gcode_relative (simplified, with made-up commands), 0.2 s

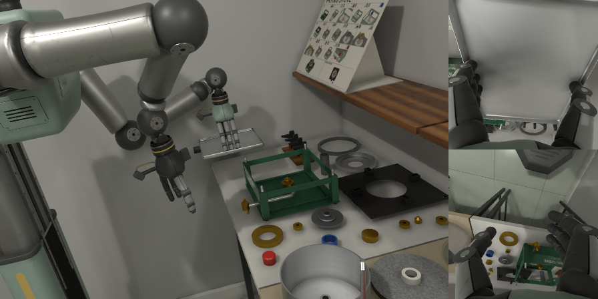R 344 -87 970, 12 -1 -99, -28 96 -4, 88, tips 0 -57 145, 23 48 146, 0 48 146, -23 48 146. L 536 269 964, 1 -6 -100, 3 100 -6, 126, tips 0 87 137, 23 -80 143, 0 -80 143, -23 -80 143. Base. Camera 384 -954 1448, 10 92 -38, 97 -17 -17

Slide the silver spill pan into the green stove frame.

T1 G91 G1 X-12.8 Y-8.6 Z-32.4 A-0.5 B-1.5 C3.1 S70.7
T1 M100 (thumb) 0.0 5.0 -1.5
T1 M100 (index) 0.0 -7.3 -0.7
T1 M100 (middle) 0.0 -7.3 -0.7
T1 M100 (ring) 0.0 -7.3 -0.7
T2 G91 G1 X-26.0 Y-25.3 Z2.6 A0.0 B0.3 C-0.4 S126.1
